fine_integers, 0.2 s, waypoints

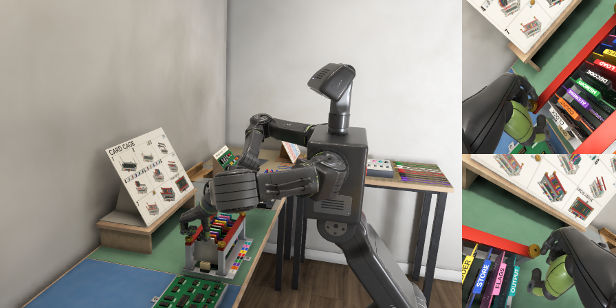R 424 -66 108, 0 1 -100, 96 -27 0, 15, tips 17 26 106, 17 69 108, 6 43 74, -10 40 66, -22 40 59. L 423 189 108, 1 0 -100, -96 27 -1, 16, tips 17 -26 106, 17 -70 108, 6 -44 74, -10 -40 66, -21 -39 59. Base. Camera -10 1269 702, 27 -93 -26, -96 -29 2
42369,-6645,10751,-24956,-18950,-69,1540,1723,2597,10592,1687,6934,10803,644,4340,7370,-975,3987,6630,-2166,3954,5897,42267,18875,10835,-18993,24937,-147,1619,1699,-2561,10627,1723,-6974,10815,618,-4386,7386,-991,-3993,6588,-2134,-3866,5949,0,0,0

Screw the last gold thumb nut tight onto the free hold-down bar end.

42432,-6479,10710,-24909,-18981,-51,1358,1778,2602,10592,1686,6537,10636,645,4342,7292,-976,3990,6643,-2152,3953,5900,42368,19120,10725,-19042,24914,-111,1392,1707,-2634,10631,1794,-6441,10656,617,-4390,7311,-994,-4001,6596,-2112,-3863,5955,-12,6,0
